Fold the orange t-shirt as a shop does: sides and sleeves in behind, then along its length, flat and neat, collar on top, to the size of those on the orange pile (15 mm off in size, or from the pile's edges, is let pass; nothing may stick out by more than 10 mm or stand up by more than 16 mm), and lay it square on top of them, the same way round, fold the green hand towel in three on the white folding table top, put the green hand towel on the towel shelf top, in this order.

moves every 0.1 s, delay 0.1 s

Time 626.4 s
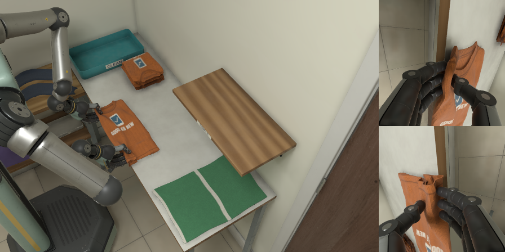C552 R432845470555577533434564460018t500464645i523501647m500500647r477500647e439766388 L396844531556576533565435540003t500518645i523501646m500498647r477502646e368739575

Rt500505500 Li500504498
Rt500505500
Rt500505500
Rt500506500
Rt500506500
Rt500506500
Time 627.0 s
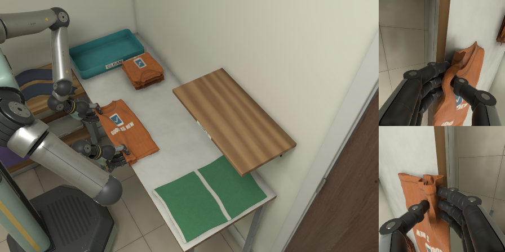C552 R432845470555577533434564460011t500471645i523501647m500500647r477500647e439766388 L396844531556576533565435539003t500518645i523503645m500498647r477503645e368739575

Rt500506500
Rt500506500
Rt500506500
Rt500506500
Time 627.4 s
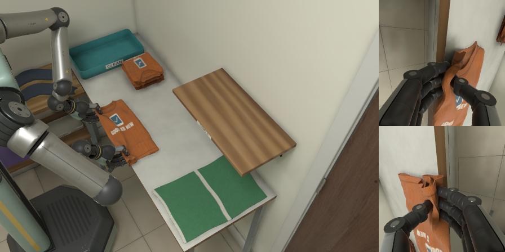C552 R432845470555577533434564460005t500478645i523501647m500500647r477500647e439766388 L396844531556576533565435539003t500518645i523504645m500498647r477503645e368739575

Rt500506500
Rt500507499
Rt500508499
Rt500503499m500498499
Rt500508497i500497498m500495497r500497498
Rt500513495i500494497m500492496r500494497
Rt500516493i500493496m500491495r500493496
